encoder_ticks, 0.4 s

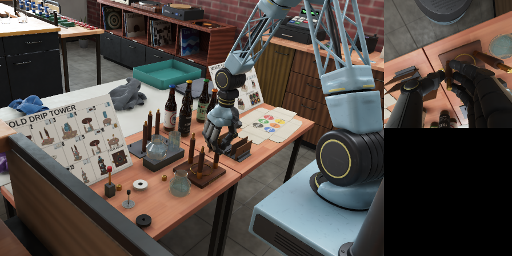R joints 23 29 9 127 -10 25 -76, 551 -135 124, 0 0 -100, 36 93 0, 15, tips 0 -18 175, 30 11 176, 0 20 178, -30 11 176. Torso joints 505. Base. Camera -95 791 772, 58 -67 -46, -72 -69 10
2310,2378,2149,3489,1937,2331,1189,15,0,-18,175,30,11,176,0,20,178,-30,11,176,505,0,0,2048

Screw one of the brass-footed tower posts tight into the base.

2160,2378,1978,3489,2129,2323,1616,0,0,-13,173,30,12,176,0,13,176,-30,12,177,505,0,0,2048
